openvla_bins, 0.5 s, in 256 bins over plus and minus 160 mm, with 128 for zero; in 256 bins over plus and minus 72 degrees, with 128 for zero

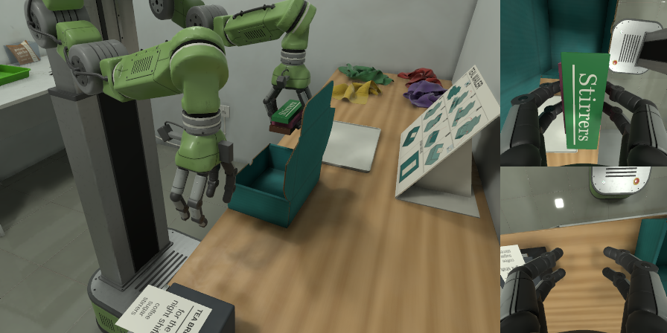R -78 68 617, -2 86 51, 47 -44 76, 60, tips 19 -38 147, 18 38 147, -18 38 147, -18 -38 146. L 101 -125 914, -2 86 51, -91 -23 35, 52, tips 18 34 146, 18 -34 146, -18 -34 146, -18 34 146. Base. Camera 1317, 2 -86 -51

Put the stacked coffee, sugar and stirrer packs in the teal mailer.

128 128 128 128 128 128 120 128 128 128 128 128 128 128 128 128 128 128 128 114 149 97 128 130 129 76 128 128 128 128 128 128 128 128 128 128 128 128 128 128 128
